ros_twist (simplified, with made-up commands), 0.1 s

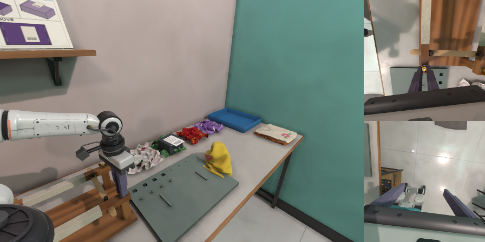R 416 -145 416, 0 0 -100, 0 -100 0, 128. L 262 534 152, 0 0 -100, -17 99 0, 13. Base. Head 49 24. Camera 131 69 613, 60 69 -41, 75 -66 0

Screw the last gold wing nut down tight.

right_twist: {linear: {x: 0.000, y: 0.000, z: 0.000}, angular: {x: 0.00, y: 0.00, z: 0.00}}
right_gripper: {position: 0.128}
left_twist: {linear: {x: 0.000, y: 0.000, z: 0.000}, angular: {x: 0.00, y: 0.00, z: 0.06}}
left_gripper: {position: 0.044}
cmd_vel: {linear: {x: 0.000, y: 0.000}, angular: {z: 0.00}}
head: {pan: 0.00, tilt: 0.00}
